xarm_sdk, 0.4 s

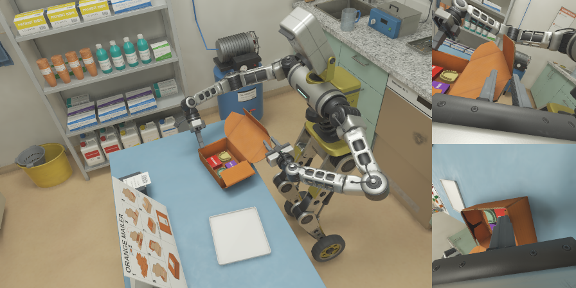R 569 -104 87, -2 66 -75, 5 -75 -66, 0. L 307 86 167, 6 -100 -1, -99 -6 16, 26. Base. Camera 757 1111 1165, -16 -73 -66, -95 30 -11
right.set_servo_cartesian([568.6, -103.6, 86.7, -138.4, -1.2, 2.9])
right.set_gripper_position(0)
left.set_servo_cartesian([307.1, 85.9, 167.0, 93.7, -80.9, -0.3])
left.set_gripper_position(201)
base.move(0.0, 0.0, 0.0)

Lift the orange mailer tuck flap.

right.set_servo_cartesian([567.8, -101.7, 73.1, -139.2, -0.6, 3.0])
right.set_gripper_position(36)
left.set_servo_cartesian([314.1, 131.7, 170.7, 92.7, -78.6, 0.7])
base.move(-0.1, 0.1, 0.0)
